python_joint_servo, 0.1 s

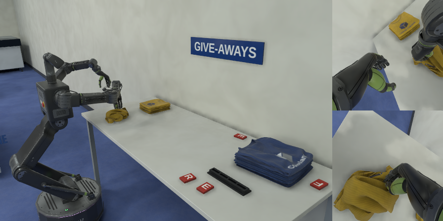R joints 83 7 -82 69 84 -81 -13, 506 29 67, -11 -40 -91, 25 88 -41, 0, tips 15 51 119, 21 56 125, 3 56 125, -12 51 122, -28 53 109. L joints 115 49 -94 107 86 -84 58, 486 196 243, -14 -1 -99, -99 1 14, 59, tips 15 -10 124, 21 -84 126, 4 -84 125, -13 -84 121, -27 -87 109. Torso joints 348. Base. Camera -386 -2026 828, 53 78 -34, 82 -57 -3
right.servo_j([1.456, 0.121, -1.438, 1.204, 1.466, -1.421, -0.233])
right.gripper.move(0.000)
right.move_thumb(0.015, 0.051, 0.119)
right.move_index(0.021, 0.056, 0.125)
right.move_middle(0.003, 0.056, 0.125)
right.move_ring(-0.012, 0.051, 0.122)
right.move_little(-0.028, 0.053, 0.109)
left.servo_j([2.001, 0.863, -1.635, 1.866, 1.493, -1.460, 1.007])
left.gripper.move(0.059)
left.move_thumb(0.015, -0.010, 0.124)
left.move_index(0.021, -0.084, 0.126)
left.move_middle(0.004, -0.084, 0.125)
left.move_ring(-0.013, -0.084, 0.121)
left.move_little(-0.027, -0.087, 0.109)
torso.move(0.348)
base.move(0.000, 0.000, 0.000)

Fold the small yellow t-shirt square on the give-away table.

right.move_thumb(0.021, 0.078, 0.101)
right.move_index(0.019, 0.031, 0.113)
right.move_middle(0.005, 0.043, 0.119)
left.move_index(0.021, -0.083, 0.126)
left.move_ring(-0.013, -0.084, 0.122)
